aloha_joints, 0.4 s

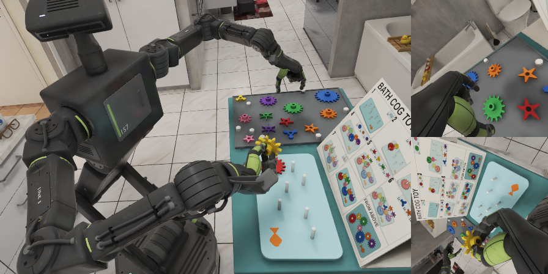R joints 82 44 -62 89 116 -66 115, 536 -63 295, -8 100 -1, 37 2 -93, 12, tips 15 34 123, 23 61 124, 6 61 124, -10 43 56, -22 42 51. L joints 77 87 -75 111 59 -71 58, 449 474 121, 0 0 -100, -87 -49 0, 49, tips 15 -3 124, 15 -90 125, 6 -44 74, -10 -40 66, -21 -39 59. Torso joints 400. Base. Camera 685 -500 738, -43 64 -64, 88 46 -12
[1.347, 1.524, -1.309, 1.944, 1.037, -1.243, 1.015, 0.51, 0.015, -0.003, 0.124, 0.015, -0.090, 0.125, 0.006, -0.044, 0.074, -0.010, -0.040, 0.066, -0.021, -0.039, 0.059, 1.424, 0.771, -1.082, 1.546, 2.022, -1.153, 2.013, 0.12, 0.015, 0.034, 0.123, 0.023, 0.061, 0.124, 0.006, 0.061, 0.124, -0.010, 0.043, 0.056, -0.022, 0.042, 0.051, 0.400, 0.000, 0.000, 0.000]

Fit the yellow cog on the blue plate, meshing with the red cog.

[1.347, 1.524, -1.309, 1.945, 1.036, -1.242, 1.016, 0.51, 0.015, -0.003, 0.124, 0.015, -0.090, 0.125, 0.006, -0.044, 0.074, -0.010, -0.041, 0.065, -0.021, -0.039, 0.059, 1.496, 0.729, -1.151, 1.608, 1.819, -1.138, 2.014, 0.00, 0.018, 0.057, 0.114, 0.021, 0.046, 0.118, 0.006, 0.051, 0.119, -0.011, 0.042, 0.056, -0.021, 0.041, 0.052, 0.400, 0.000, 0.000, 0.000]
